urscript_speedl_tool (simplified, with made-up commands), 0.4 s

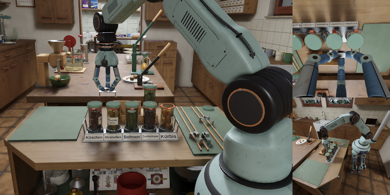R -149 267 959, 1 100 1, -90 0 44, 12, tips 0 -19 146, 16 10 146, -3 2 144. Base. Camera 465, 1 30 95, 100 -3 0

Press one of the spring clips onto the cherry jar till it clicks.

speedl(in_tool([0.031, 0.101, 0.001, 0.00, 0.00, -0.03]), a=5)
rq_move(255)
set_thumb([0.000, 0.000, 0.000])
set_index([0.000, 0.000, 0.000])
set_middle([0.000, 0.000, 0.000])
set_base([0.000, 0.000, 0.000])
